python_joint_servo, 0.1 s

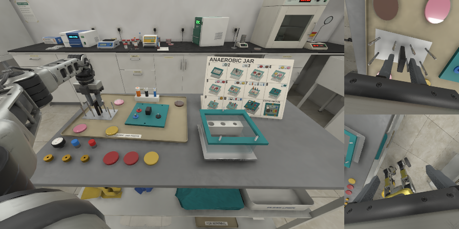R joints 140 57 -100 108 -53 111 -107, 330 -250 360, 0 0 -100, -29 -96 0, 110. L joints 80 68 -80 36 -93 88 -7, 405 667 76, -1 0 -100, 44 -90 -1, 36. Torso joints 415. Base. Camera 114 43 450, 68 39 -62, 50 -86 0
right.servo_j([2.445, 0.989, -1.751, 1.888, -0.928, 1.936, -1.867])
right.gripper.move(0.110)
left.servo_j([1.390, 1.195, -1.388, 0.620, -1.627, 1.527, -0.126])
left.gripper.move(0.036)
torso.move(0.415)
base.move(0.000, 0.000, 0.000)

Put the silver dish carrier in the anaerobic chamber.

left.gripper.move(0.000)
